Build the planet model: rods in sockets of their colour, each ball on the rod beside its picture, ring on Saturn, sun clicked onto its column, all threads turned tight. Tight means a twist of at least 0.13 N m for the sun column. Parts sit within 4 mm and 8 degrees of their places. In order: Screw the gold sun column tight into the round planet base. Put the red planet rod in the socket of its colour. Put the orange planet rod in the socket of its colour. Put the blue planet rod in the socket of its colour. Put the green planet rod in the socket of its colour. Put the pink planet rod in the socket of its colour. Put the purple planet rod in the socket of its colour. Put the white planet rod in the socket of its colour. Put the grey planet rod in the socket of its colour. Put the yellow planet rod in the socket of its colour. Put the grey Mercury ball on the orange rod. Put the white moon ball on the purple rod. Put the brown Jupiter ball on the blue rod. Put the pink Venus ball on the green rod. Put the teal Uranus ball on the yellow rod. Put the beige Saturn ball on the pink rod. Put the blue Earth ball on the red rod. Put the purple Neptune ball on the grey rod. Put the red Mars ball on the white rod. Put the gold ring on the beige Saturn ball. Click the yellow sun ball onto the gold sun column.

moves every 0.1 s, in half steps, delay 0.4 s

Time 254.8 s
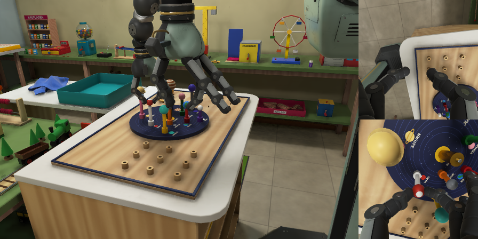C524 R472581477503600500599497511014t500484644i523579645m500516646r477579645e531482511 L500547378500600500414500550027t500523645i523397629m500478646r477397629e542465320

hold
R504506501t500516493m500474488
R504502501t500499500m500499500
R503502503m500500501
Rm500500499
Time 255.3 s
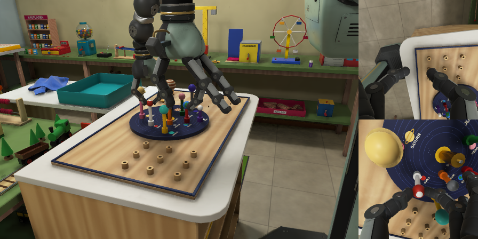C524 R472582477503600500599497511014t500484644i523578645m500516646r477577645e531482511 L500547378500600500414500550027t500523645i523397629m500478646r477397629e542465320

R506500501t500499500m500500499
R506496501i500502499m500500499r500502499
R504480501t500495500i500503499m500504500r500503499
R504466501t500493501i500512493m500506501r500512494e503476497
R503472503i500517490m500505501r500514492
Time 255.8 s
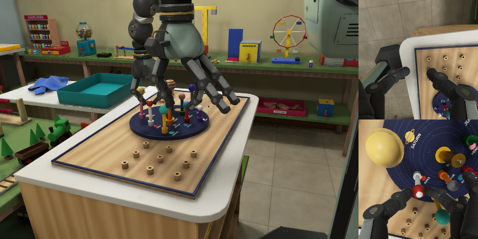C524 R472582477504600500599496511019t500482644i523578645m500518646r477577645e531482511 L500547378500600500414500550027t500523645i523397629m500478646r477397629e542465320

R503488503t500496501i500516490r500514492
Ri500513491r500512492
Ri500508494r500510493
R503494503500498500500t500498500i500506495m500502500r500508494
R504474509t500495500m500505500
